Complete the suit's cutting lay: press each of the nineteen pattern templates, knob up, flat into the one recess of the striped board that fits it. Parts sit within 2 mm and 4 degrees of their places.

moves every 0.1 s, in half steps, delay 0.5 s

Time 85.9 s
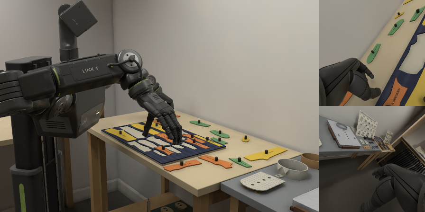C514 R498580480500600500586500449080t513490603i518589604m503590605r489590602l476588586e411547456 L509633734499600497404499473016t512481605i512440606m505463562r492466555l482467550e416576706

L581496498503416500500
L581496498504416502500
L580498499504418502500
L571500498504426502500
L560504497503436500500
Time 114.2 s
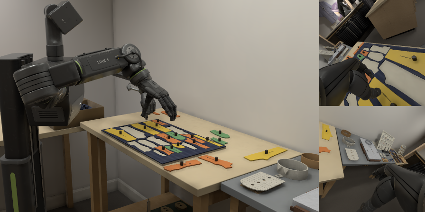C514 R495580539500600500595500470080t513490603i518589604m503590605r489590602l476588586e415547492 L477627699500600500475500597016t512481605i512440605m505463562r492466556l482467550e409569746

hold
hold
hold
hold
hold
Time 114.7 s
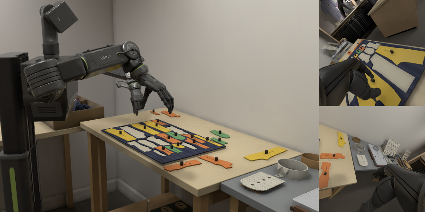C514 R494580555500600500597500475080t513490603i518589604m503590605r489590602l476588586e418548507 L467627714500600500469500595016t512481605i512440605m505463562r492466556l482467550e394569760

hold
hold
hold
L507500515500492500500
L518502532500484500500
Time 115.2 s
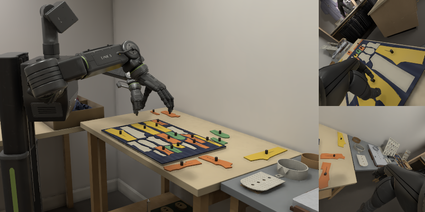C514 R494580556500600500597500475080t513490603i518589604m503590605r489590602l476588586e418547507 L467627714500600500469500595016t512481605i512440605m505463562r492466556l482467550e394569760

L533504553500470500500
L546506571500460500500
L558508589500450500500
L566510601502444499500
L568510607502442499500
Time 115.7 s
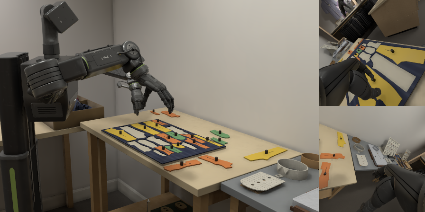C514 R494580555500600500597500475080t513490603i518589604m503590605r489590602l476588586e418547507 L468627715500600500467500594016t512481605i512440605m505463562r492466556l482467550e394569760

L569510609502440499500
L569510609502440499500
L571510608503440497500
L571510608503440497500
L569512609502438499500
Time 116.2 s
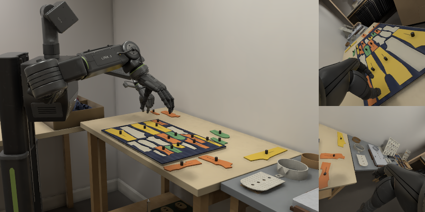C514 R494580555500600500597500475080t513490603i518589604m503590605r489590602l476588586e418547507 L480629733499600499437500578016t512481605i512440605m505463562r492466556l482467550e395569760

L569514609502438499500e567500486
L568514604503440497500
L563512595504446499500
L553512583504454499500
L538514559504466499500
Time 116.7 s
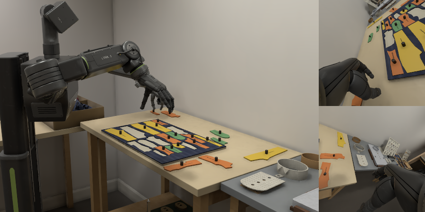C514 R494580555500600500597500475080t513490603i518589604m503590605r489590602l476588586e418547507 L496631757499600499409500542016t512481605i512440605m505463562r492466556l482467550e404569759

L522512536503478497500
L508508516
L502502506
hold
L499500498
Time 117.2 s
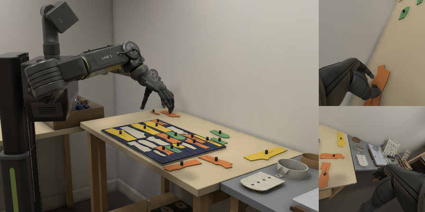C514 R494580555500600500597500475080t513490603i518589604m503590605r489590602l476588586e418547507 L510635779499600499400499502016t512481605i512440605m505463562r492466556l482467550e420571755

hold
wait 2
L498514501t500493499i500504500
L498530501
L498536501
L497532500t500496500i500504500
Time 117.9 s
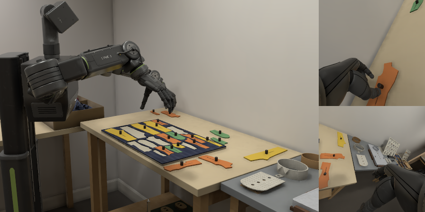C514 R494580555500600500597500475080t513490603i518589604m503590605r489590602l476588586e418547507 L512637782500600500400500495016t512481605i512440605m505463562r492466556l482467550e424572752

L497520500i500504500
Lt500497500i500504500
Lt500496500i500504500
Lt500496500i500504500
Lt500496500i500504500
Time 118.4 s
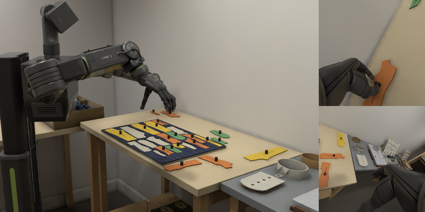C514 R494580555500600500597500475080t513490603i518589604m503590605r489590602l476588586e418547507 L512642783500600500400500495008t512474604i513444605m505463562r492466556l482467550e426575752

Lt500499499i500502499
Li500501499m500501499r500500499l501500499
L499496498m500501498r500500498
L499484498t501498500
L498468494l500500499
L498450481m500500499
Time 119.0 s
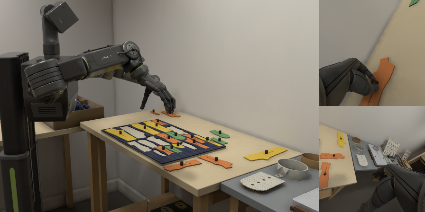C514 R494580555500600500597500475080t513490603i518589604m503590605r489590602l476588586e418547507 L512644783500600500400500495002t512471605i513449606m505463562r492466556l482467550e426576751

L500438459
Re500498500 L503442425e472454516
L504456392
L507474370t500499499
L507484361498500501500
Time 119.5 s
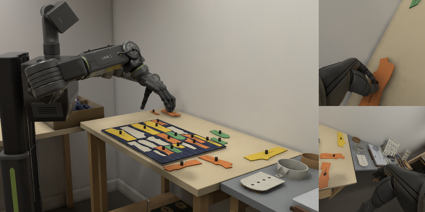C514 R494580555500600500597500475080t513490603i518589604m503590605r489590602l476588586e418547507 L513641782500600500400500496002t513471605i513449605m505464561r492466554l482467549e426575752

L507492361
L507496361e521484491
L507498361e533486486
L507498361e537484482
L507498361
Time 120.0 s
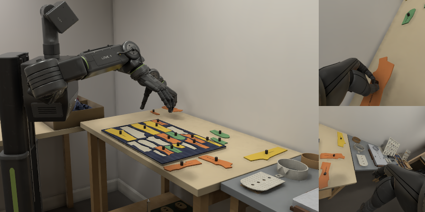C514 R494580555500600500597500475080t513490603i518589604m503590605r489590602l476588586e418547507 L514631762501600501400501495002t513471604i513449605m505464560r492466554l482467548e419567755

L507498361500502500500
L507502361t499498500
L507508367e565496459
L505522387
L503532412
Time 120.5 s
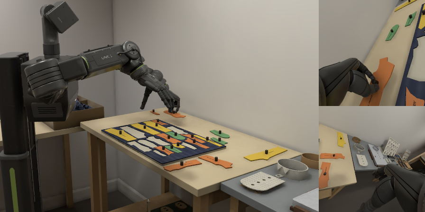C514 R494580555500600500597500475080t513490603i518589604m503590605r489590602l476588586e418547507 L516631732500600500400500495002t513471604i513449605m505464560r492466554l482467548e423563753

L500534450
L498532478
L498522494t501498500
L497514500
L498506501499500498500t501498499
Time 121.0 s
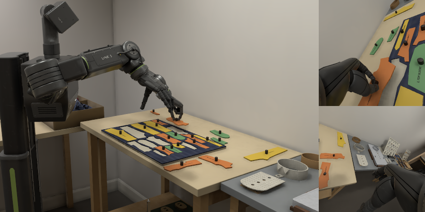C514 R494580555500600500597500475080t513490603i518589604m503590605r489590602l476588586e418547507 L518632705500600501400500496002t512471604i513449605m505464560r492466554l482467548e436562745

hold
hold
hold
Lt500499500
hold
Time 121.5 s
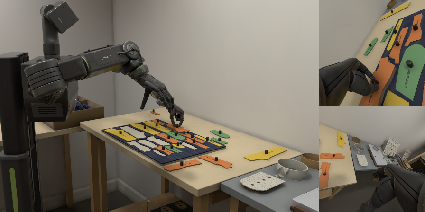C514 R494580555500600500597500475080t513490603i518589604m503590605r489590602l476588586e418547507 L518639699500600500400500496002t512471605i513449605m505464560r492466554l482467548e441565742

hold
hold
hold
hold
L497500503498502501500
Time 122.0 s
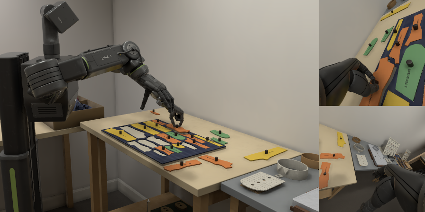C514 R494580555500600500597500475080t513490603i518589604m503590605r489590602l476588586e418547507 L518639699500600500400500496002t513471604i513449605m505464560r492466554l482467548e440566742

L497502503497504503500
L497504503
L498504501
L497506500
L497506500
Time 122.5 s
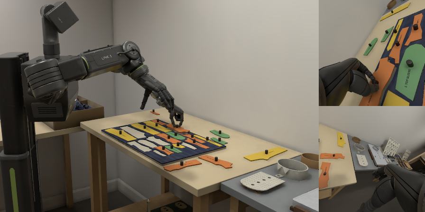C514 R494580555500600500597500475080t513490603i518589604m503590605r489590602l476588586e418547507 L518639699500600500400500496002t512471604i513449605m505464560r492466554l482467548e440566742

L497508500
L498508501
L500506500
hold
L497500500
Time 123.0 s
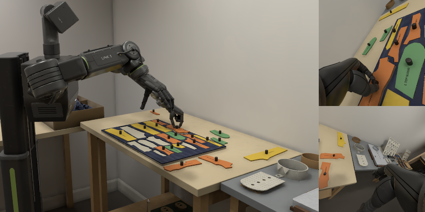C514 R494580555500600500597500475080t513490603i518589604m503590605r489590602l476588586e418547507 L518640699499600499400499498002t512471604i513449605m505464560r492466554l482467548e440566743

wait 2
Li500501500
L497498500t500499500
L497496500t500501500i500499500
L498494501t500502500i500499500
L498484501t500503500i500498500
